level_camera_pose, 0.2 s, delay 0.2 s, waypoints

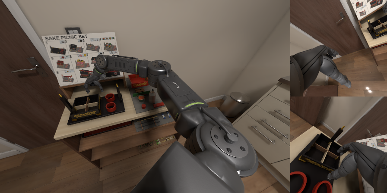R -308 380 463, -4 100 -3, -99 -4 -12, 69, tips 12 -1 105, 20 80 106, 6 80 106, -9 34 56, -18 33 50. L -505 168 -36, 0 100 0, 67 0 -74, 81, tips 13 10 103, 18 -89 104, 3 -90 105, -11 -90 102, -24 -88 86. Base. Head -42 43. Camera 1330, 0 68 73, 100 0 0
R423595366496600497401496488069t500500500i500500500m500500500r500500500l500500500 L374542241500600500567500426081t500500500i500500500m500500500r500500500l500500500 B500500500 E500500

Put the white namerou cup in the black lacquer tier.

R445586384497600498402497520069t500499500l501500499 E501500
